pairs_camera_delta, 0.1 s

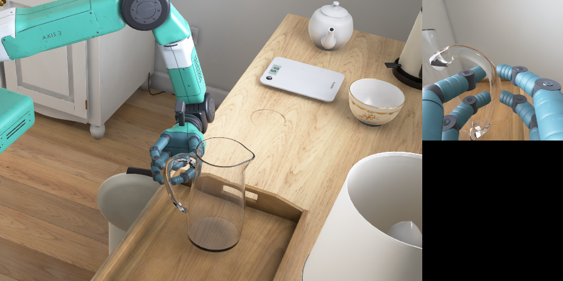R -83 63 1319, -20 54 -82, -98 -7 19, 9, tips 17 -14 145, 18 11 146, -18 14 146, -18 -9 145. Camera 1773, 9 -80 -60

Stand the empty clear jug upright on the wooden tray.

position x=+0 y=+4 z=+4 rotation rx=+0.7 ry=-0.6 rz=+0.1 grip=-9 thumb thumb_x=+2 thumb_y=+29 thumb_z=-17 index index_x=-5 index_y=-35 index_z=-22 middle middle_x=-5 middle_y=-39 middle_z=-24 ring ring_x=-5 ring_y=+31 ring_z=-20
